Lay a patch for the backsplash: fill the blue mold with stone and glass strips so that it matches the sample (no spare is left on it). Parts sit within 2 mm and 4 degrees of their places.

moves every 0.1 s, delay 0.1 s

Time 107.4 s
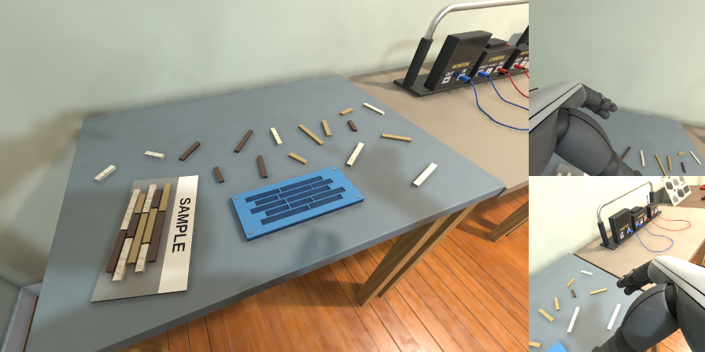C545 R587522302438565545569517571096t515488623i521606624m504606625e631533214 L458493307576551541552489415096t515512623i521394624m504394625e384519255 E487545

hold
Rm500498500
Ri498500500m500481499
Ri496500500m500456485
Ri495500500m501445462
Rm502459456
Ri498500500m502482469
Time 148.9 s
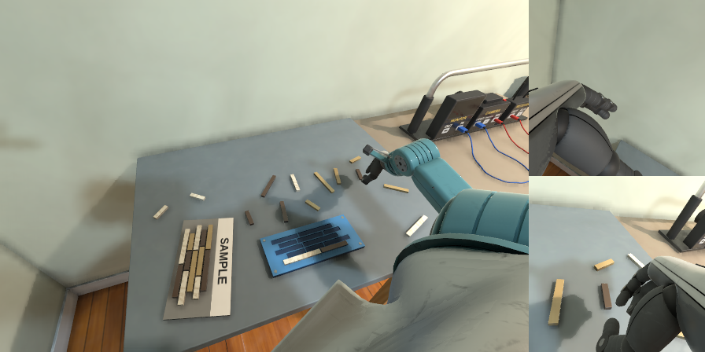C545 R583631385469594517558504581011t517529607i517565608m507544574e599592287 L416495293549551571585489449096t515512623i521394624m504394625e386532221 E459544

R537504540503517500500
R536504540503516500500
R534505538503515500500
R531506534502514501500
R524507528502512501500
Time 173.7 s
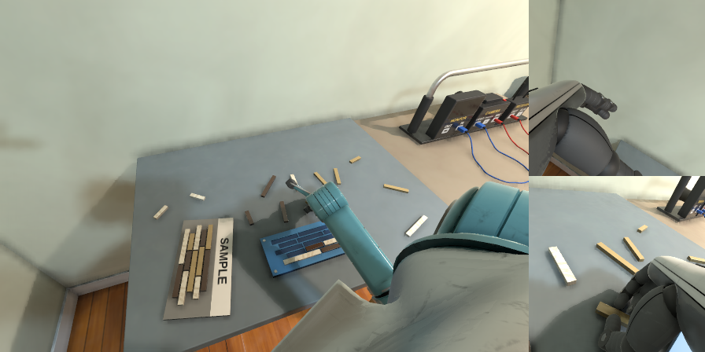C545 R537644364473593526572502569002t517535606i518559608m506543574e568614271 L416495293549551571585489449096t515512623i521394624m504394625e386532221 E459544

Rt500498500i500499500
Rt500500499i500498498m500500499
Rt501503498i501497497m500500497
Rt501504498i501496498
R500497500t501505498i501495498m500500497
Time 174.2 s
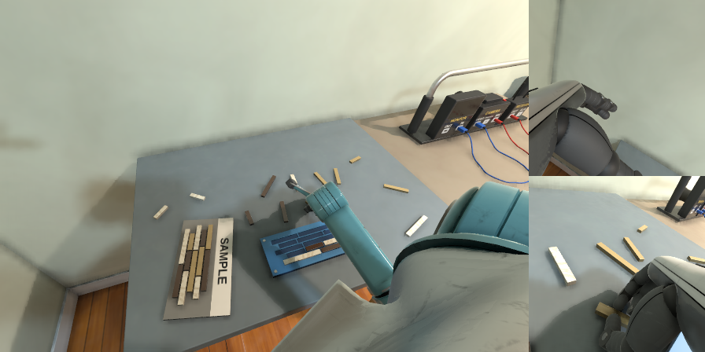C545 R537644364473593526572502569001t518534606i519557607m506543571e568614271 L416495293549551571585489449096t515512623i521394624m504394625e386532221 E459544

R499492500500499500500t500506498m500500497
R497486498500495500500m500500497
R496483496499491501500t500504498i500496498m500500497
R494483493498488501500t500502499i500497499m500500497
R492485490497485501500
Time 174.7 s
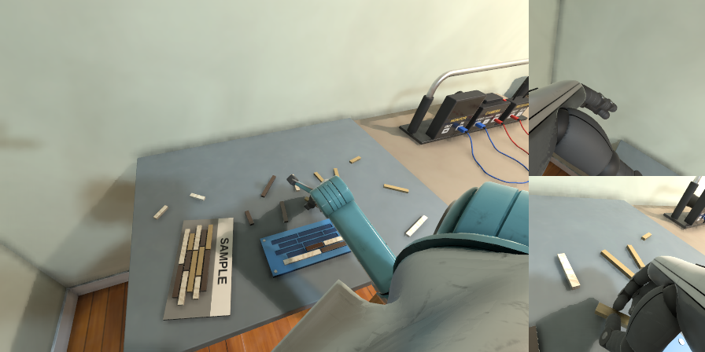C545 R535637362470593521564503577001t518534606i518557608m506543567e571613272 L416495293549551571585489449096t515512623i521394624m504394625e386532221 E459544

R490489487497483501500m500501499
R490492485497482501500
R490494483497481501500
R490495481497481500500
R490497479497482500500e521489499
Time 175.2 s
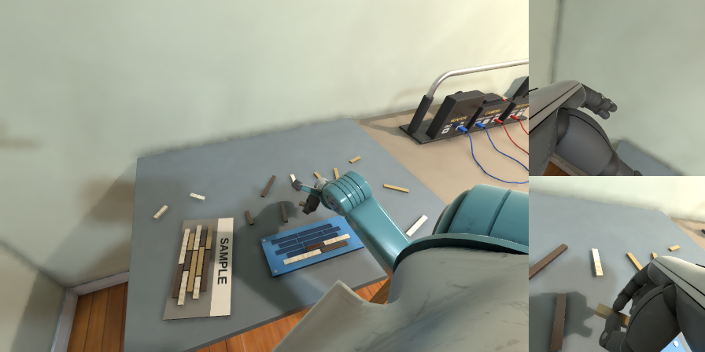C545 R530633353465593505535508593002t518534606i518557608m506544566e580609271 L416495293549551571585489449096t515512623i521394624m504394625e386532221 E459544

R490498478497482500500
R490500475496482500500t500503498m500500501
R490501473496482500500t500503499
R490502471497482500500
R491504470497482499500
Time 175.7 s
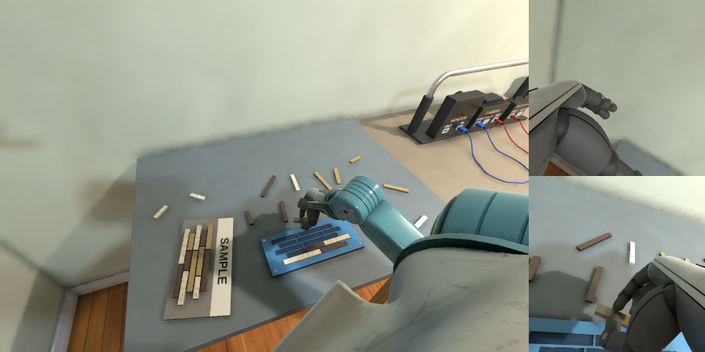C545 R524633339466593488504514599002t517534606i518557608m506544567e590603269 L416495293549551571585489449096t515512623i521394624m504394625e386532221 E459544

R491505470497483499500
R492507471497484499500
R493508475498487499500
R495509481498490499500
R497508489
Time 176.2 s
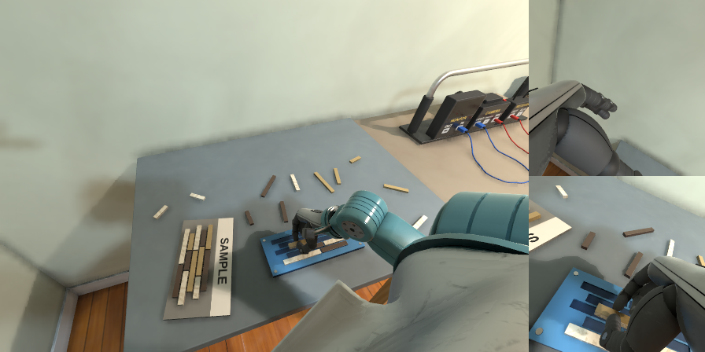C545 R521637325473593477478518596002t517534606i518557608m506544567e595599266 L416495293549551571585489449096t515512623i521394624m504394625e386532221 E459544

R499506495499498500500
hold
R500501500
hold
hold
R500503501
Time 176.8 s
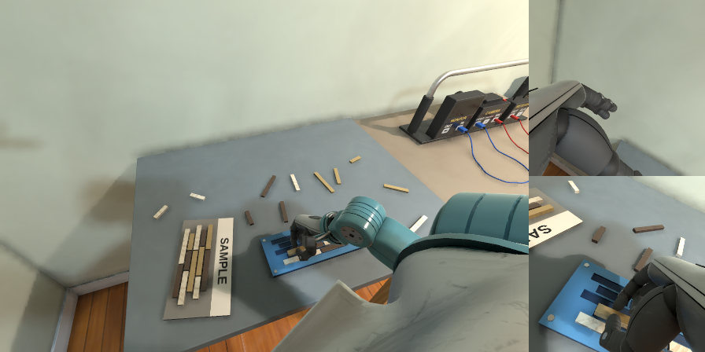C545 R520638323474593475477519595002t517534606i518557608m506544567e595599266 L416495293549551571585489449096t515512623i521394624m504394625e386532221 E459544

R500506501501499500500
R500507500
R500506499
R500504500
R500503500
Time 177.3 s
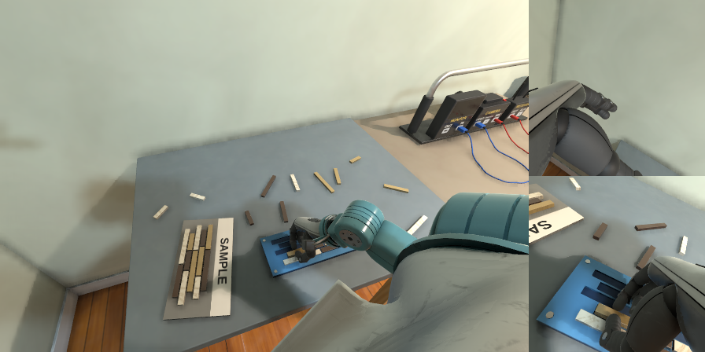C545 R520641323474593476476518595002t517534606i518557608m506544567e595599265 L416495293549551571585489449096t515512623i521394624m504394625e386532221 E459544

R500501501
R499501501t501503498
R498501501t501504498i501497498m500500499
R498501501t501505498i501496498m500500498
Rm500500497
